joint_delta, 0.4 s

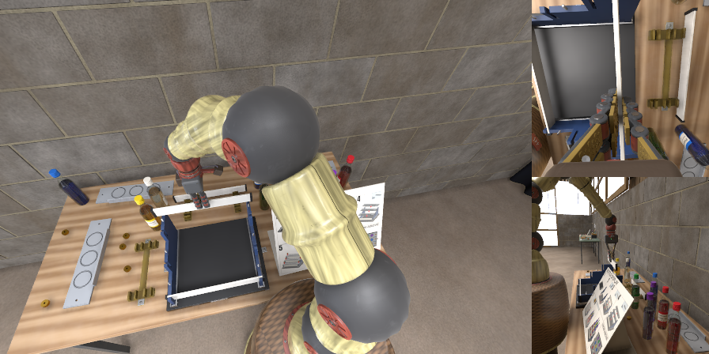R joints -13 5 32 94 -1 46 -58, 556 114 1013, 3 -1 -100, 95 -32 3, 5. Torso joints 235. Base. Camera 44 155 1722, 55 -32 -77, -50 -87 0

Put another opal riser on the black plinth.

R433408540620502440567495 B500500500
